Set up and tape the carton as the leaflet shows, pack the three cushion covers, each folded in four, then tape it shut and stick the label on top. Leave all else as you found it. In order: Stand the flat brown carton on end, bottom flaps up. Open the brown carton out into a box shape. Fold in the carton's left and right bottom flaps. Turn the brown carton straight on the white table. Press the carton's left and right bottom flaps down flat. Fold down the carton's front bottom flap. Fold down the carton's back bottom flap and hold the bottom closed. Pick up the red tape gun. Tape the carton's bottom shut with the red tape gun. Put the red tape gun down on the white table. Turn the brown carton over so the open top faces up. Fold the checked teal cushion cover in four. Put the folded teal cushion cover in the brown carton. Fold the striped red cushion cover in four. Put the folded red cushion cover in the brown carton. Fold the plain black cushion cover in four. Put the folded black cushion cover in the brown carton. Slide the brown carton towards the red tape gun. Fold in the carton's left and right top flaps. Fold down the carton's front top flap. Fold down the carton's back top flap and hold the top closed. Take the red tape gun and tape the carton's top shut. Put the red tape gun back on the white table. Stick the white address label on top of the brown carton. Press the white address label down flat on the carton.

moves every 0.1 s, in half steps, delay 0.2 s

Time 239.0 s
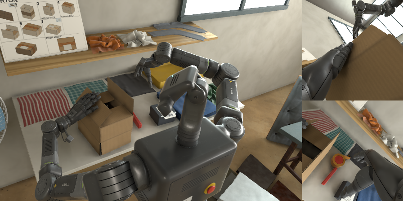C537 R511672522500600500438500578096t514488623i521606624m504606626r488607622l472604602e603642498 L450710493559551563465586463029t555396574i528356596m505347602r482355597l460377585e436708384

L471502487t503501500 B497486500
L469502485i498504505 B498486500
L471502487 B498486500
L474502489 B497486500
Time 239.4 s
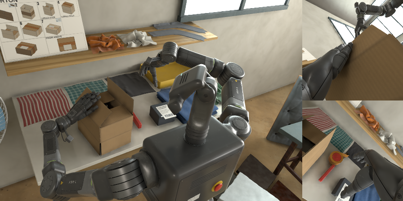C537 R516672524500600500438500578096t514488623i521606624m504606626r488607622l472604602e608642500 L450710493559551562465586463030t556396574i527357597m505347602r482355597l460377585e439706386

L474502489 B497487500
L475500488 B498488500
L478502490 B498489499
L478502492i499504504 B498490499
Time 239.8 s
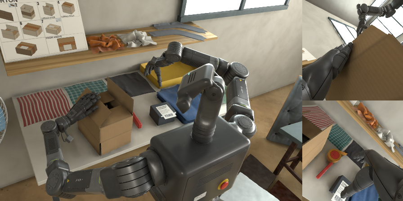C537 R522672526500600500438500578096t514488623i521606624m504606626r488607622l472604602e613642502 L450710493559551563465586463030t556396574i527357597m505347602r482355597l460377585e443705388

L480502491 B498490500
L482500491 B499491500
L484502493 B499492500
L484502493 B499493500
